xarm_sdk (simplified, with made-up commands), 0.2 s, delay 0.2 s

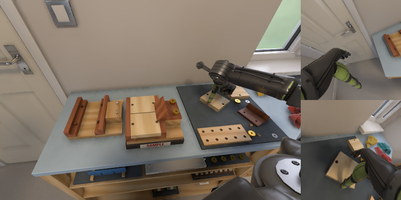R 406 -572 51, 0 -2 -100, 18 -98 2, 96, tips 15 -12 123, 24 106 124, 6 106 125, -10 40 66, -21 39 59. L 479 329 318, 0 0 -100, -100 0 0, 96, tips 15 12 123, 21 -106 124, 4 -106 125, -13 -107 122, -28 -104 102. Base. Camera 95 -38 512, 65 -33 -69, -45 -89 0
right.set_servo_cartesian([406.1, -572.4, 51.2, 178.6, 0.0, 10.6])
right.set_gripper_position(850)
right.move_thumb(15.2, -12.1, 123.1)
right.move_index(23.9, 105.6, 124.4)
right.move_middle(6.0, 106.2, 125.2)
right.move_ring(-9.6, 40.3, 65.9)
right.move_little(-21.3, 38.9, 59.3)
left.set_servo_cartesian([479.1, 329.3, 317.8, 179.8, -0.2, -90.2])
left.set_gripper_position(850)
left.move_thumb(15.3, 12.1, 123.0)
left.move_index(21.1, -105.7, 124.2)
left.move_middle(4.0, -106.2, 125.3)
left.move_ring(-12.5, -106.9, 121.5)
left.move_little(-28.1, -104.4, 102.2)
base.move(0.0, 0.0, 0.0)

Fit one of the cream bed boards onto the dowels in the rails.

right.set_servo_cartesian([406.6, -571.3, 34.1, 178.9, 0.4, 10.6])
right.move_thumb(15.8, -12.5, 123.0)
right.move_index(24.0, 105.7, 124.4)
right.move_middle(6.1, 106.7, 124.8)
right.move_ring(-9.6, 40.3, 65.6)
right.move_little(-21.1, 38.9, 59.4)
left.set_servo_cartesian([479.0, 329.2, 317.9, 179.8, -0.3, -90.2])
left.move_thumb(14.9, 11.5, 123.1)
